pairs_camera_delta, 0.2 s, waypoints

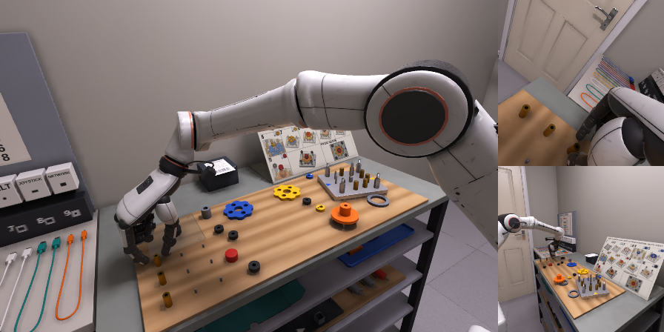R -215 199 593, 5 91 40, -86 24 -45, 11, tips 21 43 176, 22 90 178, 9 61 105, -14 57 93, -31 56 84. Base. Camera 1257, -8 -91 -42

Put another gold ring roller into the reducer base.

position x=+0 y=+3 z=+1 rotation rx=+0.0 ry=+0.0 rz=+0.1 grip=+1 thumb thumb_x=+0 thumb_y=+0 thumb_z=+0 index index_x=+0 index_y=+0 index_z=-1 middle middle_x=+0 middle_y=+0 middle_z=+0 ring ring_x=+0 ring_y=+0 ring_z=-1 little little_x=+0 little_y=+0 little_z=+0 | base forward=+0 left=+0 turn_left=+0.0
